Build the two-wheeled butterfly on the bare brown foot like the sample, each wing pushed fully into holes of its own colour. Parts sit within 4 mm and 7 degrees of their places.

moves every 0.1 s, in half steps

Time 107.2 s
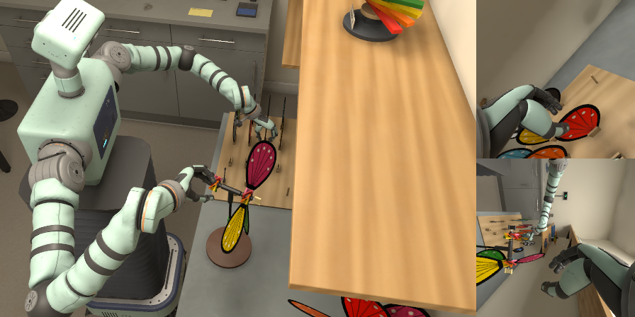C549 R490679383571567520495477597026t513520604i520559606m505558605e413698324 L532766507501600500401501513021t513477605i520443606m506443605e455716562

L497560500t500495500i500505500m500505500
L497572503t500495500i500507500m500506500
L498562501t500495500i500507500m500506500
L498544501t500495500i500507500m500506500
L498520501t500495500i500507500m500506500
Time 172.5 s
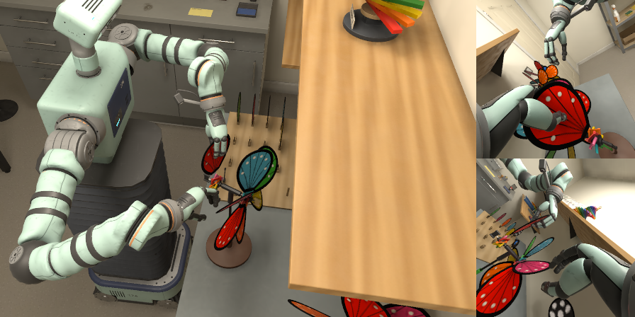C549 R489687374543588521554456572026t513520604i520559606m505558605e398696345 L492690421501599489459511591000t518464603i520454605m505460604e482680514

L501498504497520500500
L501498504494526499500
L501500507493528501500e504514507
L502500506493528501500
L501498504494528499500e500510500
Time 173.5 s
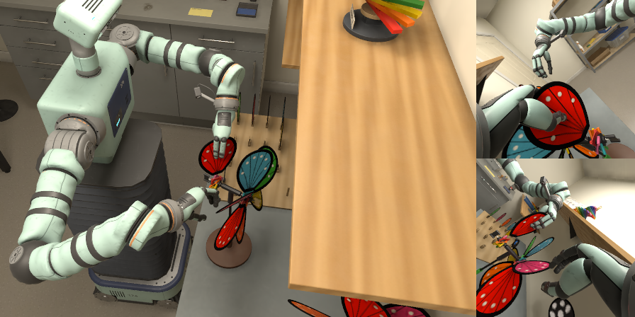C549 R489687374543588521554456572026t513520604i520559606m505558605e398696345 L493692421495598482496518598000t518464603i520454605m505460604e483687515

hold
hold
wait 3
L498500504501500502500
L497502505
L495504504i491530479m497518486
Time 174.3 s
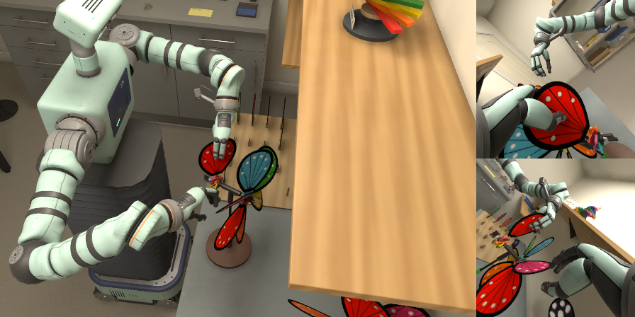C549 R489687374543588521554456572026t513520604i520559606m505558605e398696345 L493693422494598482496517598000t518464603i520454605m505460604e483688516

L497508503500498500500
L497510503
L497510503
L497506503
hold
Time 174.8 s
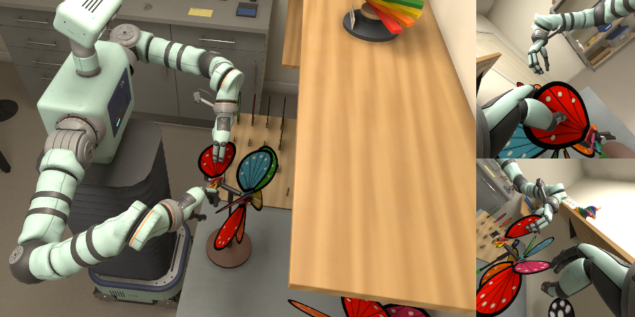C549 R489687374543588521554456572026t513520604i520559606m505558605e398696345 L493696421495598482495517598000t518464603i520454605m505460604e483690516

L498498504
hold
hold
hold
L497506503
L497514503
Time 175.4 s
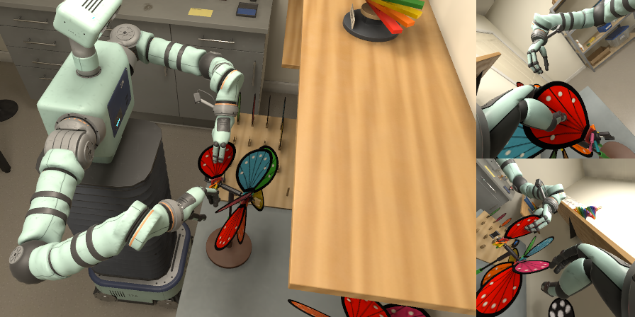C549 R489687374543588521554456572026t513520604i520559606m505558605e398696345 L492697422494598482495518598000t518464603i520454605m505460604e483690516

L497518503
L501522502502500499500i491530480m497518488
L503522500
L504514499t505456459i492529481m497522481
L507504499
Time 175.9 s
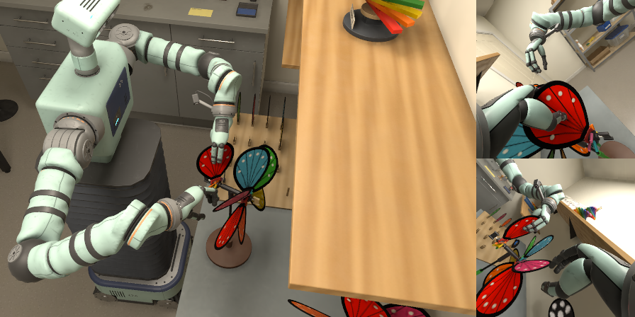C549 R488687375543588521554456572026t513520604i520559606m505558605e398696345 L492698422495598482496517598000t519464602i520454606m505460604e483691517

L507494502498500501500
L509494511491500505500e505506519
L509498521482498510500
L510500531477498513500i492530480m498519484
L509502534476500512500
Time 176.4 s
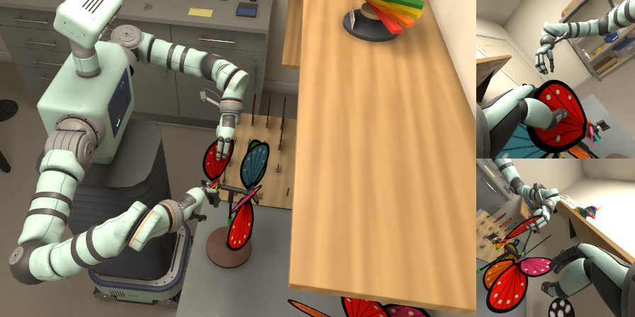C549 R489687374543588521554456572026t513520604i520559606m505558605e398696345 L494697424489595471493529596000t523462602i520454606m504464601e484697523

L507502525480500511500m498516487
L506500516488498507500t498459461m498514488
L503498510495498504500
hold
Lt497459461m498513489
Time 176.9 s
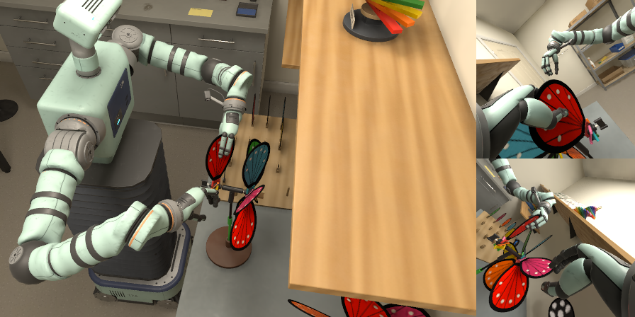C549 R489687374543588521554456572026t513520604i520559606m505558605e398696345 L495698427484591461492539592000t525461602i520454606m504466601e484704527

hold
Lt497465472i494524486m499510492
Lt497486494i498509497m500504498
Lt500501500i500499500m500499500
Lt500501500i500499500
Lt500501499i500498499m500498499
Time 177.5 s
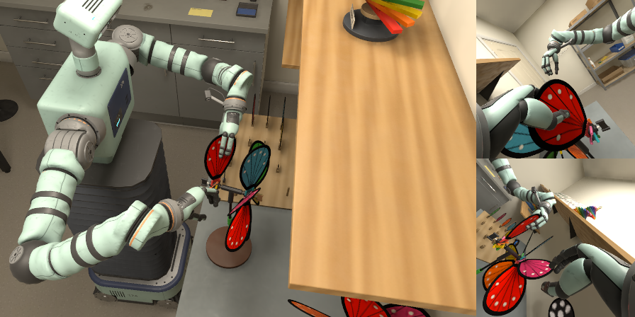C549 R489687374543588521554456572026t513520604i520559606m505558605e398696345 L496698428484591461491538592000t526464603i520452606m504464602e484704527

Lt499501499m500498499
Lt497505500i500495500m501492501
Lt491513502i500490500m501481503
L497496503t489516502i500491500m501479503
Lt491511502m500487503
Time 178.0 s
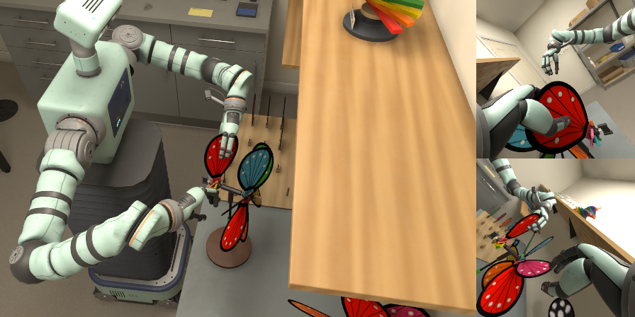C549 R489687374543588521554456572026t513520604i520559606m505558605e398696345 L496698428484591461491538592017t518475604i520444605m505447604e484703527

Lt495505501
hold
L497496503
L498494504t499500500
L498492504
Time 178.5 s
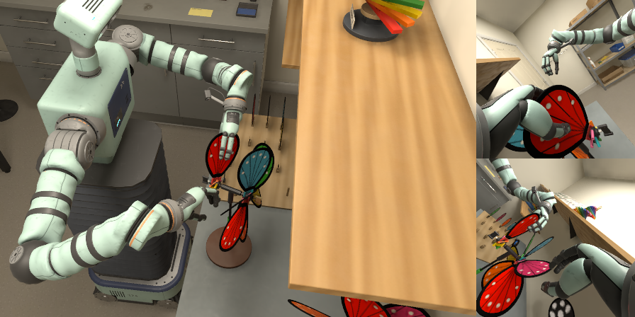C549 R489687374543588521554456572026t513520604i520559606m505558605e398696345 L496698428484591461491538592026t514480605i520441605m505442605e484703527

L498486507
L499476511
L503464516
L504454520
L503444523
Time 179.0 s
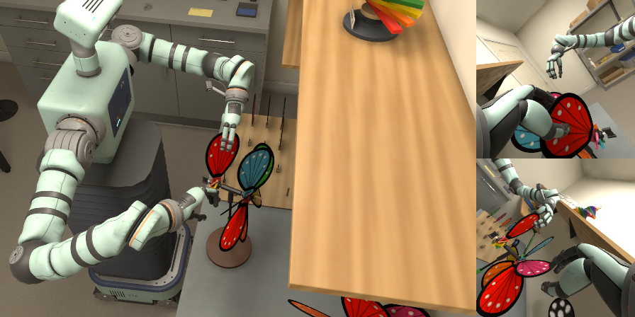C549 R489687374543588521554456572026t513520604i520559606m505558605e398696345 L497690431484591461491538592026t513480605i520441605m505442605e485698528

L504438527
L508434538
L509438549
L511468574
L512502594
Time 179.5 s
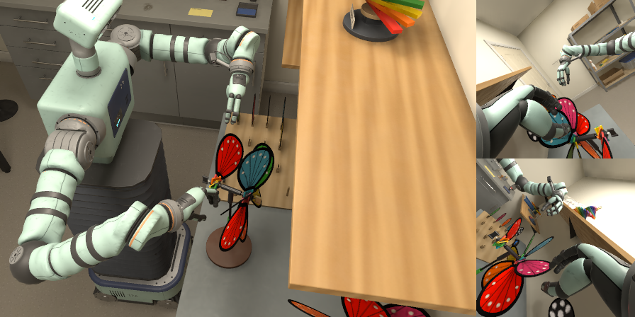C549 R489687374543588521554456572026t513520604i520559606m505558605e398696345 L500676443484591461491538592026t513480605i520441605m505442605e487690536

L511522602501496502500
L507534600503490503500
L505542597505484503500
L504546593510476502500e474534586
L501550590511472504500
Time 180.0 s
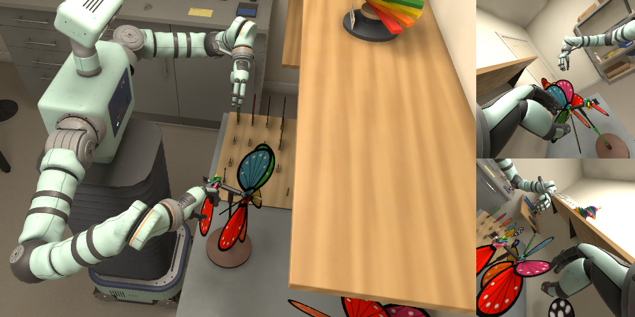C549 R489687375543588521554456572026t513520604i520559606m505558605e398696345 L503686469488592462478535591026t513480605i520441605m505442605e482699560

L500552591511470504500
L501554592513468503500
L502552591513468503500
L501552590511468504500
L501550590511468504500e442514568
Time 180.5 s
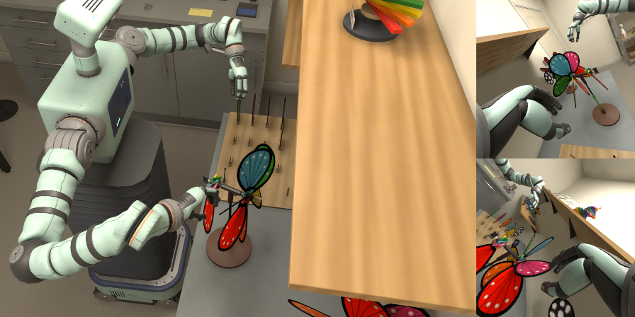C549 R489687375543588521554456572026t513520604i520559606m505558605e398696345 L504701494496595469450525583026t513480605i520441605m505442605e469704585

L501550590511468504500
L500552588511468504500
L501552590511468504500
L503550588511468504500
L503550588513468503500e436500542
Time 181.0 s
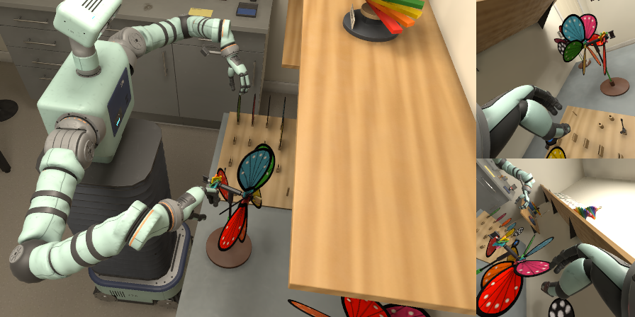C549 R489687375543588521554456572026t513520604i520559606m505558605e398696345 L505716519501597478426516566026t513480605i520441605m505442605e450705601

L500552588513468503500e435498538
L503552588511468504500e437492534
L503550588511468504500e442492527
L503550588513468503500e445496522
L503552588513468503500e451498517
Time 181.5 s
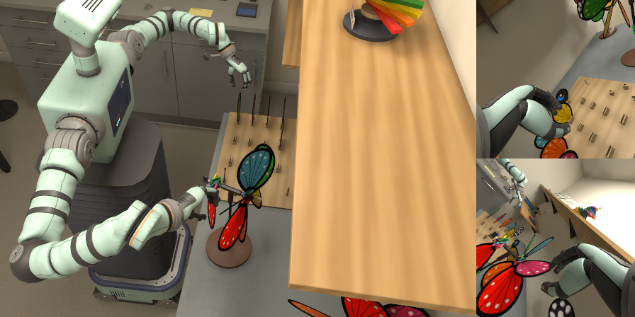C549 R489687375543588521554456572026t513520604i520559606m505558605e398696345 L506731544503599489409507541026t513480605i520441605m505442605e433704610

L501552587513468503500e455500514
L503554586511468504500
L503558580510472502500
L502566568508478501500
L500570554506486501500
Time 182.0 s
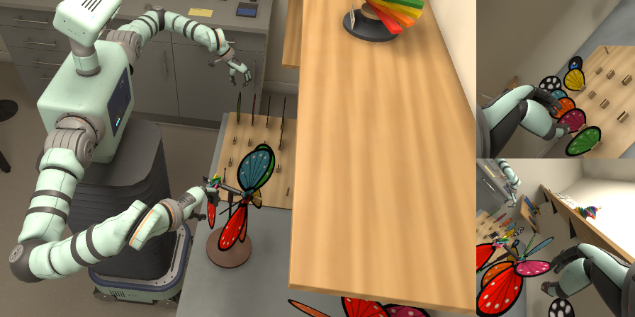C549 R489687375543588521554456572026t513520604i520559606m505558605e398696345 L507748566502600498401502516026t513480605i520441605m505442605e422706613

L502572540504492502500
L500560526
L498542517502498499500
L498522510
hold
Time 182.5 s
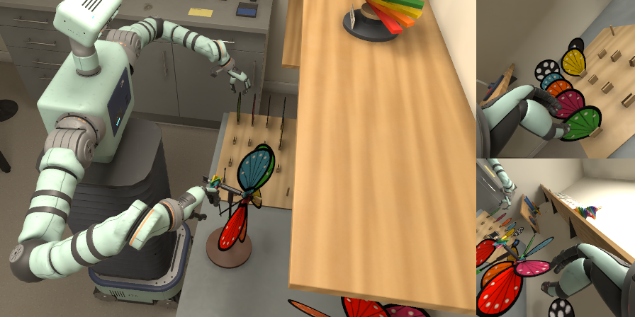C549 R489687375543588521554456572026t513520604i520559606m505558605e398696345 L508762573501600500401501512026t513480605i520441605m505442605e419714611

hold
L499496498
hold
hold
hold
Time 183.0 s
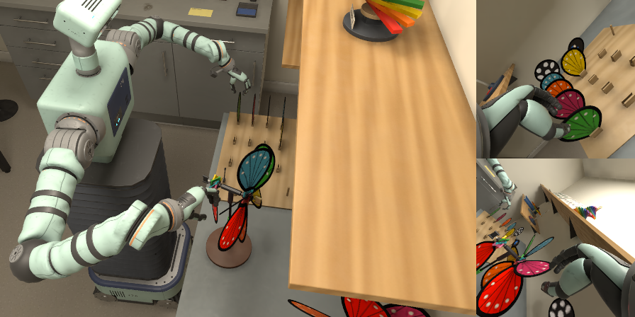C549 R489687375543588521554456572026t513520604i520559606m505558605e398696345 L508762573501600500401501512026t513480605i520441605m505442605e419714611

hold
hold
hold
hold
hold
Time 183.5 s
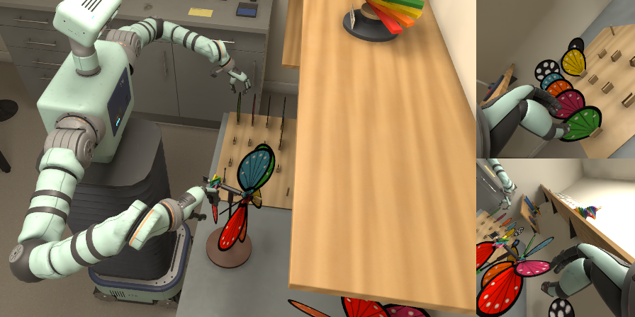C549 R489687375543588521554456572026t513520604i520559606m505558605e398696345 L508762573502600500401501512026t513480605i520441605m505442605e419714611

hold
L498518501t500495500i500504500m500505500
L498542501i500505500e494540487
L498562501t500495500i500505500m500505500e495550481
L497572500t500495500i500505500m500505500e494548479
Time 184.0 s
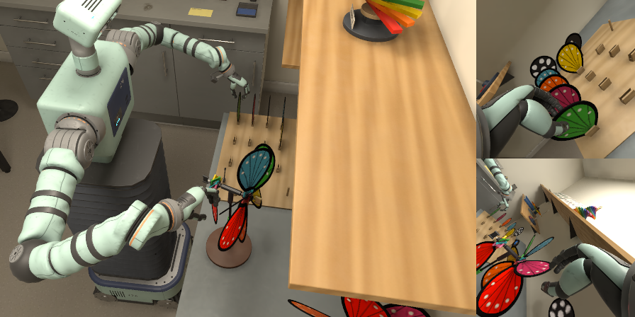C549 R489687375543588521554456572026t513520604i520559606m505558605e398696345 L508771573501600500401501512017t513476605i520446605m505447605e418721609

L497562500t499496500i500505500m500505500e493540482
L498544501t499495500i500505500m500506500e496530485
L498522501t500495500i500505500m500506500
Lt500495500i500506500m500506500
Lt500495500i500506500m500505500
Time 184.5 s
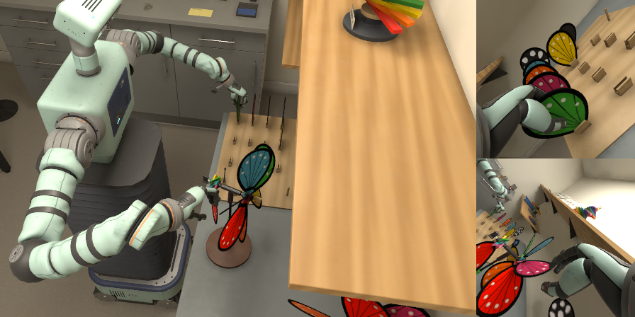C549 R489687375543588521554456572026t513520604i520559606m505558605e398696345 L508782573502600500401501512003t513469605i520453606m505455606e417728606

Lt500497500m500501500
Lt503478490i497510495m499511493
Lt507460472i495519488m498520485
Lt510452455i493526481m498526478
Lt510454457
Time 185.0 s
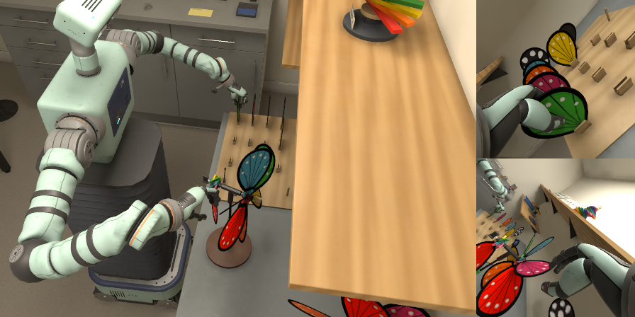C549 R489687375543588521554456572026t513520604i520559606m505558605e398696345 L508782573502600500401501512000t513466604i519456605m505456605e417728605

L496494501i493527482m497527478
L496480501m497527479
L497462500
L500446500
L504434499
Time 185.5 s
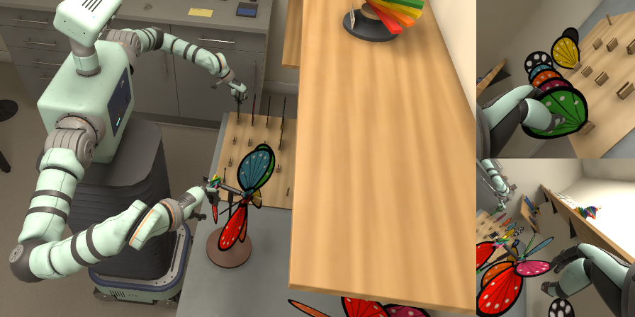C549 R489687375543588521554456572026t513520604i520559606m505558605e398696345 L508775573502600500401502512000t514465603i520456605m505457605e418723608

L509416498498500501500
L514402499
L517396499
L516394497
L514394491
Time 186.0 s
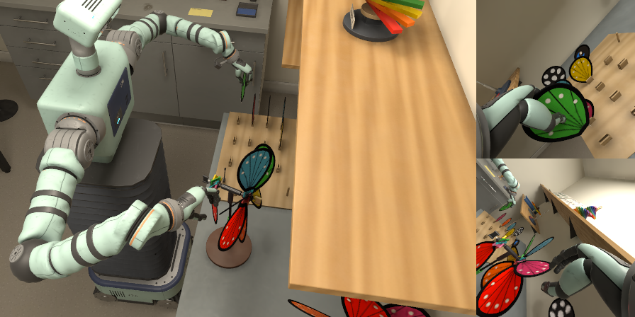C549 R489687375543588521554456572026t513520604i520559606m505558605e398696345 L512749573501600500401501512000t515465603i520455605m505457605e424707612

L512396483499504498500e524448504
L507400471499508498500e532454497
L503406456497510500500t507455459i492528481e536460494
L499420439497514500500
L495430424496516498500
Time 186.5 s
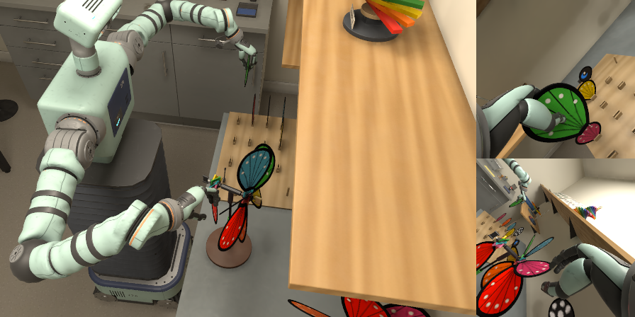C549 R489687375543588521554456572026t513520604i520559606m505558605e398696345 L514723562502600499402502520000t515465603i520455605m505457605e433694611

L489446414496520498500
L485456406496522498500
L484464405496522498500
L484470402494522499500e563514466
L483472400494522499500e566514461
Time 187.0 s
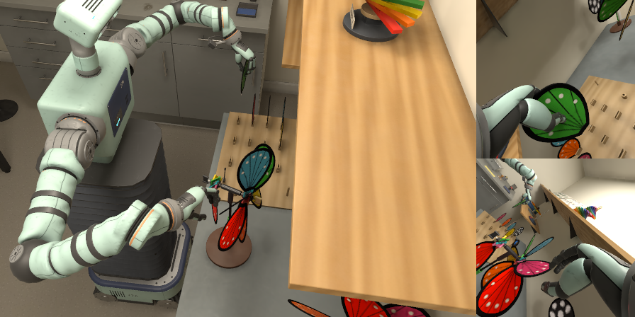C549 R489687375543588521554456572026t513520604i520559606m505558605e398696345 L511712536503600495408504539000t515465603i520455605m505457605e448694605

L483472403494524499500e564508458
L483472403496524498500e564504452
L481470402495522497500e564500445
L481470402493522498500t506456459e561498442
L481470404494522499500e560498435
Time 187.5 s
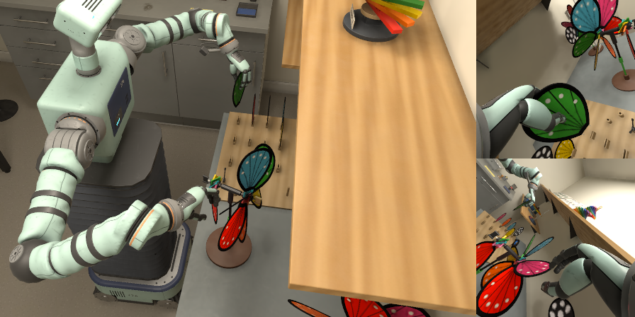C549 R489687375543588521554456572026t513520604i520559606m505558605e398696345 L506705508503600491419508558000t515465603i520455605m505457605e466694590

L481470404494524499500
L483470403496524498500
L483470403495522497500
L482470406493522498500e541494420
L482472406494522499500e537498416
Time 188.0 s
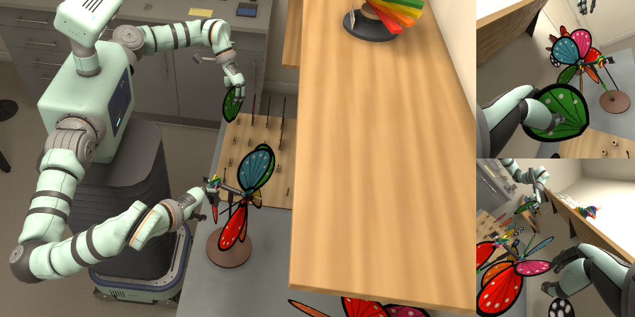C549 R489687374543588521554456572026t513520604i520559606m505558605e398696345 L502697480501599487433510574000t514465603i520455605m505457605e480690569

L483472403495522497500e531496412
L483470403495522497500e526494409
L482470406493522498500
L482472406493522498500
L484470405495522497500t506456460
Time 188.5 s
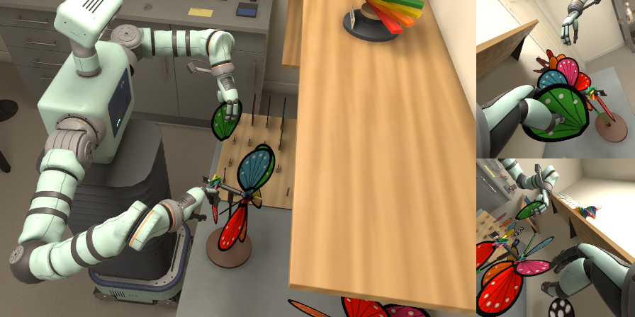C549 R489687374543588521554456572026t513520604i520559606m505558605e398696345 L497690452499599483451514586000t514465603i520455605m505457605e486687544

L484476407496520498500
L485484412494518499500
L487496421494512499500e491508422
L489508429496506498500
L491514445
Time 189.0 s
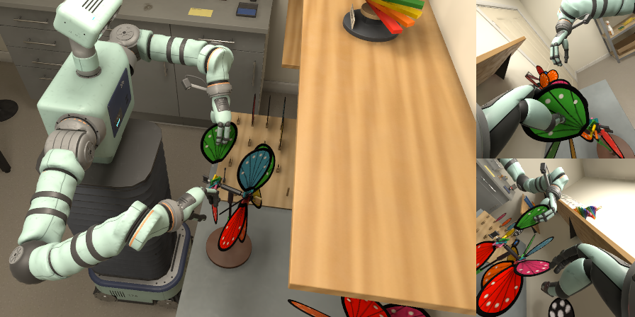C549 R489687374543588521554456572026t513520604i520559606m505558605e398696345 L493688428497598482464516592000t514465603i520455605m505457605e485685522

L494514464e493500472
L497508484e497498490
L499500498e499500496
Le500500500
hold
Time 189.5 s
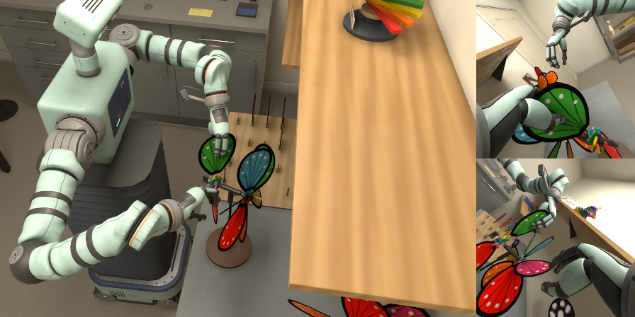C549 R489687375543588521554456572026t513520604i520559606m505558605e398696345 L492690422498598481464517592000t514465603i520455605m505457605e484685518

L498496501500502500500
hold
hold
L497498503504496499500
L497500503509494498500
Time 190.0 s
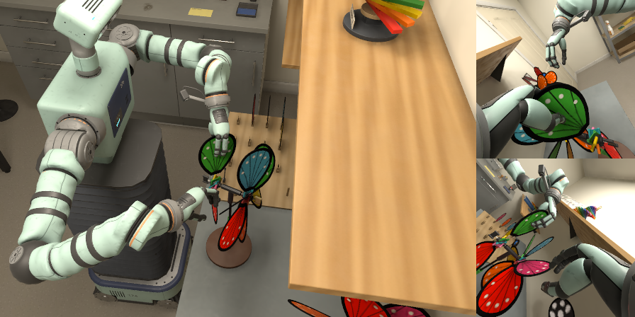C549 R489687374543588521554456572026t513520604i520559606m505558605e398696345 L492690422498598482463516592000t514465603i520455605m505457605e484684518

L497500500510494497500t505456461
L496500498510494497500
L497504500
L497508503
hold
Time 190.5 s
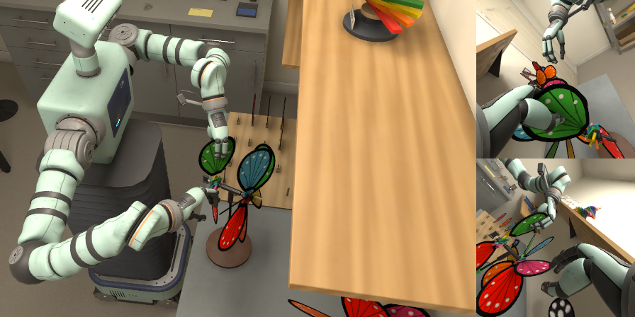C549 R489687374543588521554456572026t513520604i520559606m505558605e398696345 L492692422500599489460510591000t514465603i520455605m505457605e483681516

hold
hold
L497498503
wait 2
L497500503
L497502503500498500500
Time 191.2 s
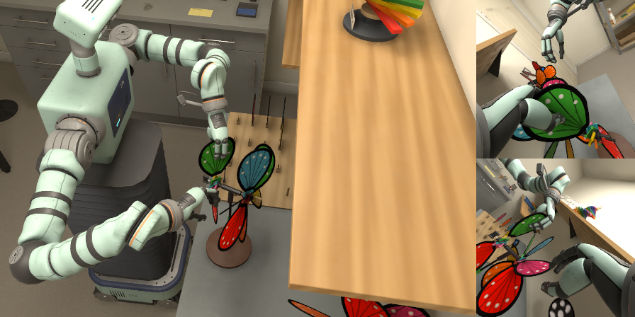C549 R489687374543588521554456572026t513520604i520559606m505558605e398696345 L492693422500599489460510591000t514465603i520455605m505457605e483682516

L497506503
L497508503
L497510503
L497510503
L497506503
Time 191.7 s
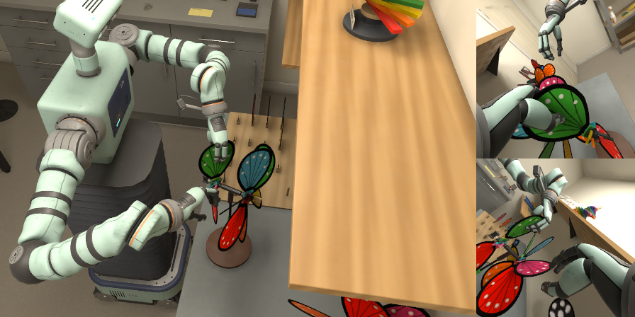C549 R489687374543588521554456572026t513520604i520559606m505558605e398696345 L492696422500599489459510591000t514465603i520455605m505457605e483684516

hold
hold
L496498498503500500500
L495502497506500498500
L495508497
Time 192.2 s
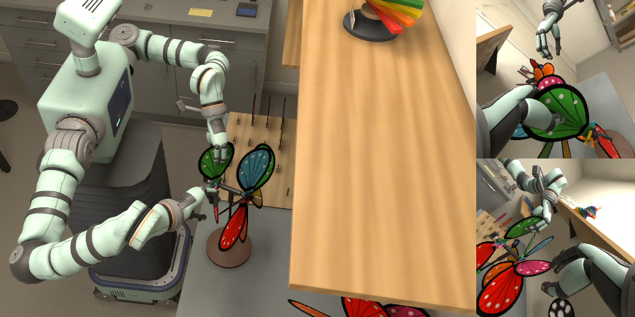C549 R489687374543588521554456572026t513520604i520559606m505558605e398696345 L491697421501600491460509591000t514465603i520455605m505457605e483683515

L497516500502500499500
L500520503
L503524503
L506522501t509455458
L507518499
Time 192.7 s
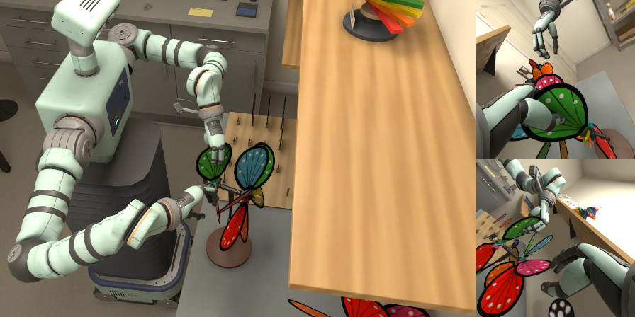C549 R488686375543588521554456572026t513520604i520559606m505558605e398696345 L490698421502600491460509591000t514465603i520456605m505458605e483684515

L508508501
L508496504500500503500
L510496512491500505500
L511500522481500508500
L510504531475498510500
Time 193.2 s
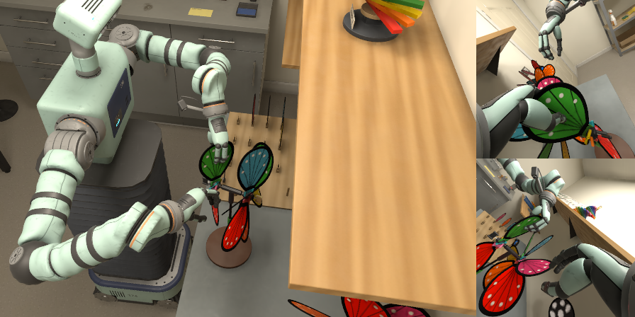C549 R489687374543588521554456572026t513520604i520559606m505558605e398696345 L492697422498599484460514590000t516465603i520455605m505458604e484687519

L511508535472498513500
L514510535470498514500
L514512533469500515500
L511514530469500515500e488580539
L510516531469498513500e482582535
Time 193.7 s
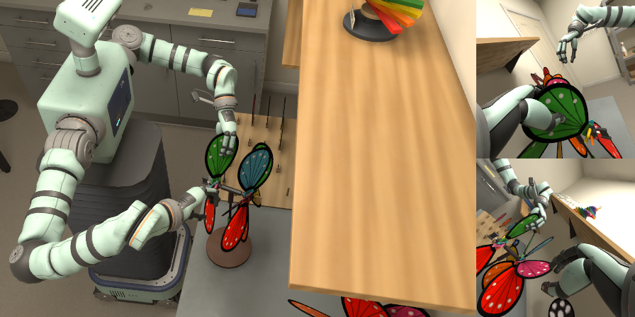C549 R489687374543588521554456572026t513520604i520559606m505558605e398696345 L495699430486589457455533583000t516465603i520455605m505458605e484705532

L510518531469498513500
L510520531470500514500
L510522528469500515500
L509524526469498515500
L507524525469498513500
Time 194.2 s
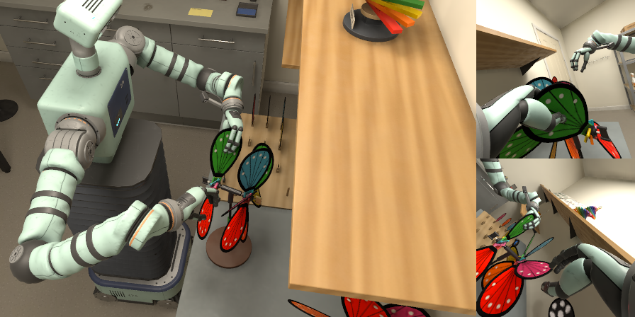C549 R489687375543588521554456572026t513520604i520559606m505558605e398696345 L498704437476570433449550570000t516465603i520455605m505458605e476726541

L506524523469498513500
L506526521470500514500
L505524519472500513500
L504520515479498509500
L503514510485498507500
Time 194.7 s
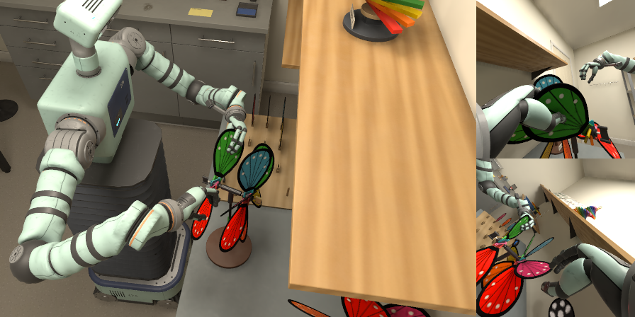C549 R489687374543588521554456572026t513520604i520559606m505558605e398696345 L500710441470547417442560555000t515465603i520456605m505458605e465741543

L499506506
hold
hold
Lt503471484i496515493m498514491
Lt499500500i500501500m500501500
Lt500501500i500499500m500499500
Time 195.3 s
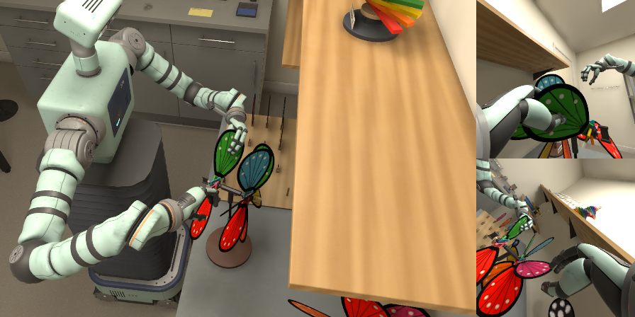C549 R489687374543588521554456572026t513520604i520559606m505558605e398696345 L500711442470544415441561553000t515466604i521455606m506457605e463743543

Lt500501500i499499500m500499500
Lt500500499i500498499m500498499
Lt500501499i500497499m500498499
Lt499507500i500491500m500490500
Lt498514500i500488500m500486500
